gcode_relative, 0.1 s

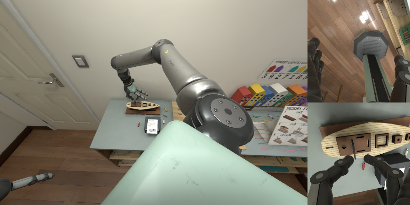R 578 -403 170, -13 -9 -99, -80 -58 16, 17, tips 0 -18 145, 23 101 131, 0 17 147, -23 99 133. L 432 223 303, 0 0 -100, 0 -100 0, 126, tips 0 76 145, 23 -74 147, 0 -74 147, -23 -74 147. Base. Head -51 49. Camera 106 -61 767, 41 -51 -75, -78 -63 0

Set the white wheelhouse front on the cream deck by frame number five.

T1 G91 G1 X-15.1 Y-3.9 Z1.4 A-0.4 B-0.2 C-2.1 S20.3
T1 M100 (index) 0.0 1.1 -1.3
